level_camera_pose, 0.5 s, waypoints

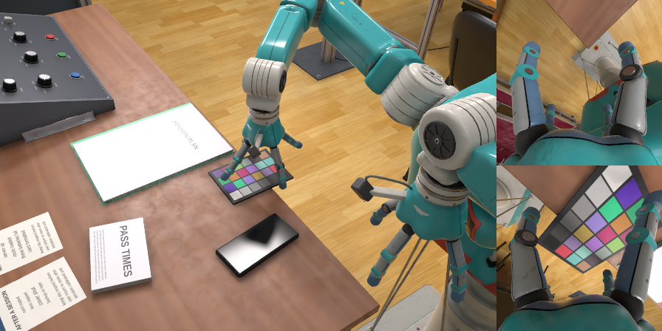R 36 682 737, 1 100 -1, -53 1 85, 126, tips 0 -73 123, 94 0 110, 0 72 123, -94 0 110. L 228 519 382, 0 100 0, -53 0 85, 126, tips 0 73 123, 73 0 123, 0 -73 123, -73 0 123. Camera 703, 0 68 73, 100 -1 0
R509671434501600499447501585126t500500500i500500500m500500500r500500500 L557630346500600500447500585126t500500500i500500500m500500500r500500500

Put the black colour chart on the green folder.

R509674434501600500448501585126t500501501i503500497r497500497
